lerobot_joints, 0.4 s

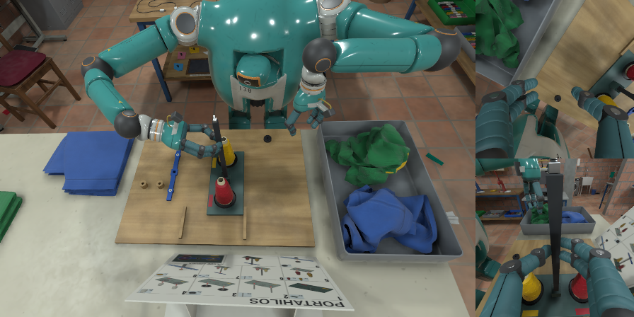R joints 54 74 -39 107 -36 52 -161, 441 -119 1057, 1 94 -33, 100 0 3, 8, tips 0 -11 145, 12 14 146, -12 13 146. L joints 97 61 -61 122 -77 96 25, 369 130 1037, 0 0 -100, 52 -85 0, 52, tips 0 35 145, 12 -34 147, -12 -34 147. Torso joints 467. Base. Camera 877 -9 1622, -56 -7 -83, -4 100 -6
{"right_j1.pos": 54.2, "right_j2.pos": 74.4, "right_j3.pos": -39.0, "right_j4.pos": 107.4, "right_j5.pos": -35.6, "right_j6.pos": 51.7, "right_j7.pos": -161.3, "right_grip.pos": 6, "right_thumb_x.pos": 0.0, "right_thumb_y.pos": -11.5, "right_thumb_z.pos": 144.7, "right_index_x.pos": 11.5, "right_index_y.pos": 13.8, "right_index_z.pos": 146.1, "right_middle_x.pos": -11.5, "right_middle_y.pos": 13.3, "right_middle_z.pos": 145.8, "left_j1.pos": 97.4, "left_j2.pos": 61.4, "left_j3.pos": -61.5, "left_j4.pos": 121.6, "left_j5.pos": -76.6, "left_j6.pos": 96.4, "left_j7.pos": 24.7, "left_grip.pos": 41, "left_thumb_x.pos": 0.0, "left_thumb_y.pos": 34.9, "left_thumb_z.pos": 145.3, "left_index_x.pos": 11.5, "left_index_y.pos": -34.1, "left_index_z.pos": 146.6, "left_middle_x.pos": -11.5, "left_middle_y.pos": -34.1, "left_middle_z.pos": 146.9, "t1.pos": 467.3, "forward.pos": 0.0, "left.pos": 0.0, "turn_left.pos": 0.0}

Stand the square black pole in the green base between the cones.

{"right_j1.pos": 53.2, "right_j2.pos": 73.6, "right_j3.pos": -38.2, "right_j4.pos": 107.1, "right_j5.pos": -36.6, "right_j6.pos": 52.0, "right_j7.pos": -161.0, "right_grip.pos": 0, "right_thumb_x.pos": 0.0, "right_thumb_y.pos": 9.7, "right_thumb_z.pos": 133.7, "right_index_x.pos": 11.5, "right_index_y.pos": -4.6, "right_index_z.pos": 138.4, "right_middle_x.pos": -11.5, "right_middle_y.pos": -5.4, "right_middle_z.pos": 137.1, "left_j1.pos": 97.2, "left_j2.pos": 61.3, "left_j3.pos": -61.6, "left_j4.pos": 121.6, "left_j5.pos": -76.6, "left_j6.pos": 96.4, "left_j7.pos": 24.6, "left_grip.pos": 41, "left_thumb_x.pos": 0.0, "left_thumb_y.pos": 34.4, "left_thumb_z.pos": 145.3, "left_index_x.pos": 11.5, "left_index_y.pos": -34.2, "left_index_z.pos": 146.6, "left_middle_x.pos": -11.5, "left_middle_y.pos": -34.3, "left_middle_z.pos": 146.9, "t1.pos": 468.0, "forward.pos": -0.1, "left.pos": -0.1, "turn_left.pos": 0.0}
